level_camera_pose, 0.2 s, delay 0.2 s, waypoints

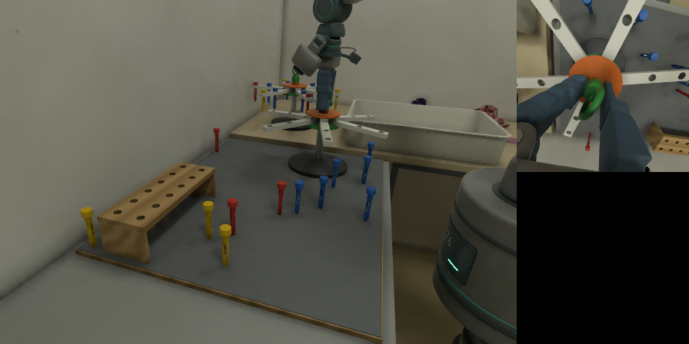R 186 206 923, 1 100 0, -42 0 -91, 27. Base. Camera 409, 1 41 91, 100 -3 0
R547552481501600500458500409027 B500500500

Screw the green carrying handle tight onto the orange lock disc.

R545552483500600498402500479016 B501501500
